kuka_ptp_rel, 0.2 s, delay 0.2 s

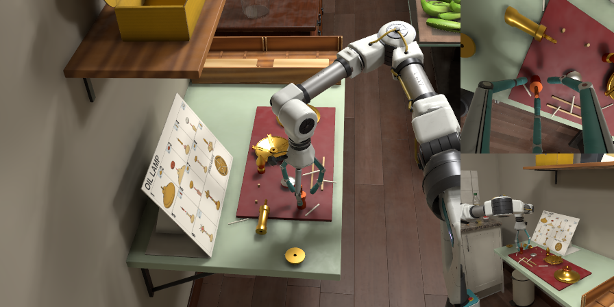R joints -18 106 19 119 -83 80 -47, 396 -370 878, -1 -6 -100, -15 -99 6, 51, tips 0 -32 200, 27 16 200, -28 16 199. Torso joints 267. Base. Camera 385 891 2134, 12 -75 -65, -99 -8 -10

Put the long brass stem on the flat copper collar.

PTP_REL {A1 0.73, A2 -0.87, A3 -0.30, A4 0.22, A5 -0.41, A6 0.46, A7 0.23}
GRIP(51.4)
SET_base({forward -0.2, left 0.5, turn_left 0.02})
